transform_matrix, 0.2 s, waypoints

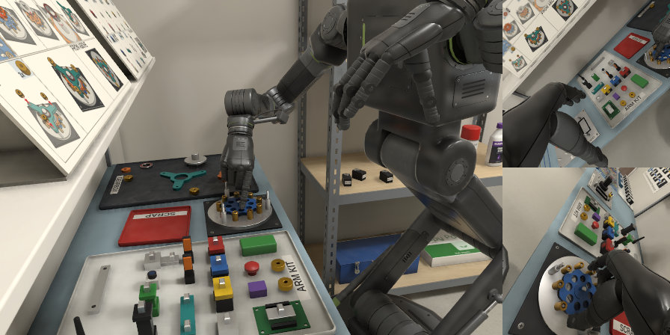R 366 -126 784, 9 -4 -99, 38 93 0, 60, tips 15 -3 124, 14 99 126, 6 45 63, -10 42 57, -22 41 52. L 302 262 1053, -1 0 -100, -91 41 1, 96, tips 15 12 123, 21 -106 124, 4 -106 125, -13 -107 122, -28 -104 102. Base. Camera 648 648 1185, -34 -86 -38, -92 38 -4
right matrix: -0.921 0.378 0.091 0.366 0.376 0.926 -0.042 -0.126 -0.100 -0.004 -0.995 0.784; gripper: 0.060; thumb: 0.015 -0.003 0.124; index: 0.014 0.099 0.126; middle: 0.006 0.045 0.063; ring: -0.010 0.042 0.057; little: -0.022 0.041 0.052
left matrix: -0.408 -0.913 -0.007 0.302 -0.913 0.408 0.002 0.262 0.001 0.007 -1.000 1.053; gripper: 0.096; thumb: 0.015 0.012 0.123; index: 0.021 -0.106 0.124; middle: 0.004 -0.106 0.125; ring: -0.013 -0.107 0.122; little: -0.028 -0.104 0.102
base: 0.000 0.000 0.000

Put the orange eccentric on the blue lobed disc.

right matrix: -0.922 0.378 0.090 0.367 0.376 0.926 -0.042 -0.126 -0.099 -0.005 -0.995 0.809; gripper: 0.062; thumb: 0.015 -0.005 0.124; middle: 0.006 0.043 0.070; ring: -0.010 0.041 0.060; little: -0.022 0.039 0.057
left matrix: -0.408 -0.913 -0.007 0.302 -0.913 0.408 0.003 0.262 0.001 0.008 -1.000 1.053
